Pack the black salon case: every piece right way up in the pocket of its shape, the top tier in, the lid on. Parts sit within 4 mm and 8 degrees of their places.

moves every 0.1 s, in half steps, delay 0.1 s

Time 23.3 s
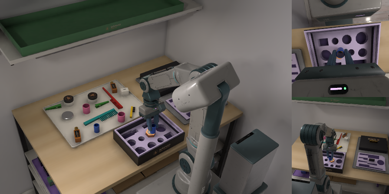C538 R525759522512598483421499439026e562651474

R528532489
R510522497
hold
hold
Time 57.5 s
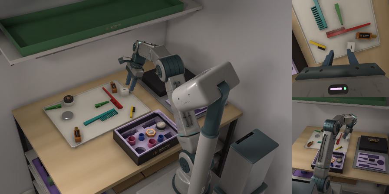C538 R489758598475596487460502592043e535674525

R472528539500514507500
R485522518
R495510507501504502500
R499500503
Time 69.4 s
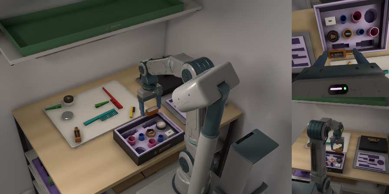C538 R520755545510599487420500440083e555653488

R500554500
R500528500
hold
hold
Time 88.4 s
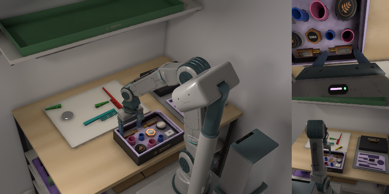C538 R496765527500600500421500439087e552653485

R422442529499502498500
R386490542499502498497
R369514550499502498500
R369514550500502500494e417548596
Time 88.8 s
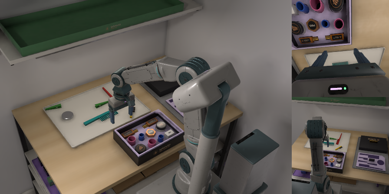C538 R483753532501600500420500439084e549654489

R371514549501504502500
R368516551501504502495
R368514548
R368514548501502502500
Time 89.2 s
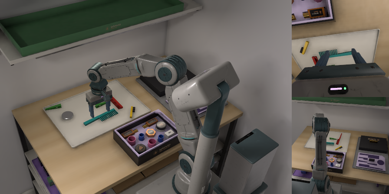C538 R457755542501600499419500441073e531665507

R369516550
R375518547501504502500
R383520542
R407524535500502500497
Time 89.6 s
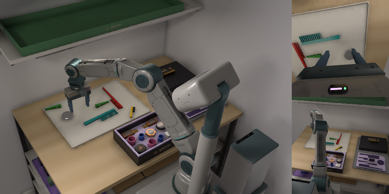C538 R431758551501600499418500443073e510683516

R437530523
R464530514
R485518506
hold
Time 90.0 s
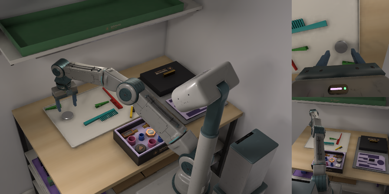C538 R417763556501600499417500444070e496702519

hold
hold
R500500500
hold
hold
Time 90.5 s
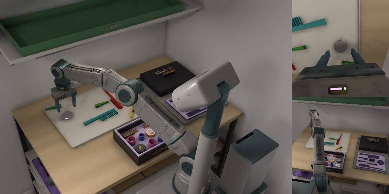C538 R417764556501600499418500443070e496702519

R500518500
R500538500
R500554500
R500552500
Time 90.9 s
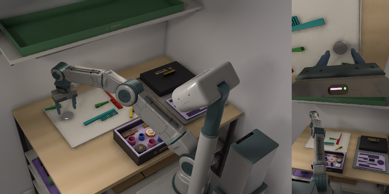C538 R417769556501600499418500443070e496703519

R500540500
R500526500501500502460
R500512500501500502460
R500504500500500500460
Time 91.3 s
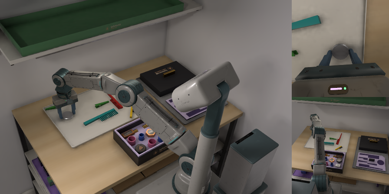C538 R416776556500600500418500443056e495704520

R501504502499500498490
R501500502500500500490
R505478501500500500490
R517456506
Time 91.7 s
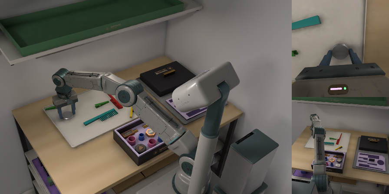C538 R417776556500600500417500444056e495704520

R557448515
R599460528
R629474536e602404517
R632486537
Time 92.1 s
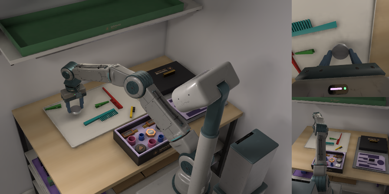C538 R430767560500600500418500443056e504693521

R634492536
R634492536
R635492538
R633494539
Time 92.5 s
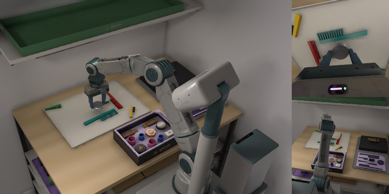C538 R457765568500600500418500443056e524678522

R632494537
R634494536500498500500
R634492536
R635492538
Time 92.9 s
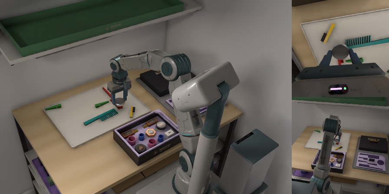C538 R483764575499600500418499443056e539669520

R632494537e565480493
R632494537
R632494537
R634492536
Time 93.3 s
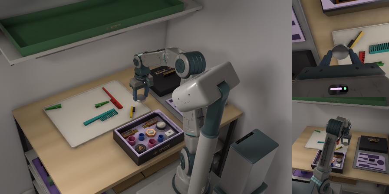C538 R510763583499600500418499443056e552664518

R634494536
R635494538
R632494537499498498500
R634492536
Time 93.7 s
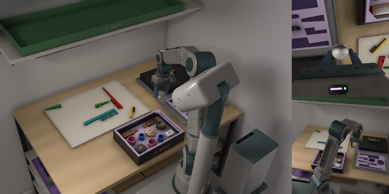C538 R536762590499600499418499443056e562663517

R634494536
R634494536
R632494537
R632494537e554518517
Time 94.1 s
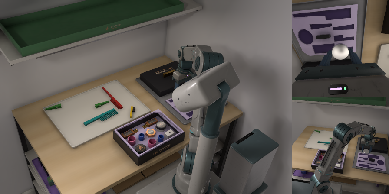C538 R563760598499600499419499442056e571664518

R634496536
R628502535
R601530527
R569560520
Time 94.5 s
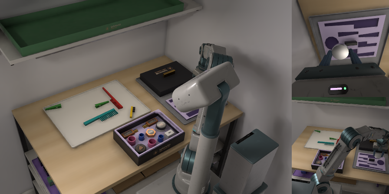C538 R589760605499600499419499442056e582668523

R534568511
R512552505
R500528500
hold
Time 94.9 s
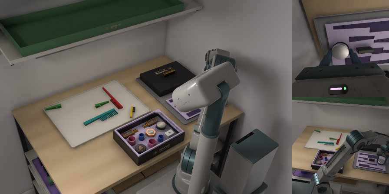C538 R595772607500600499419499442056e586674529

hold
hold
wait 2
R500500500503498501500
R498504501504498502500
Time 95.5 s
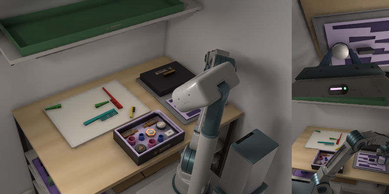C538 R595773607500600499419499442056e586674529

R498508501
R498512501
R500510500
hold
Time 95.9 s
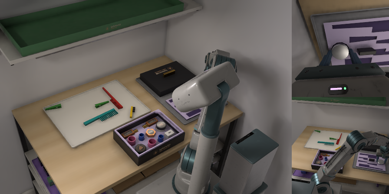C538 R595774608498600501419499441056e587674529

hold
R500502500500500500510
hold
hold
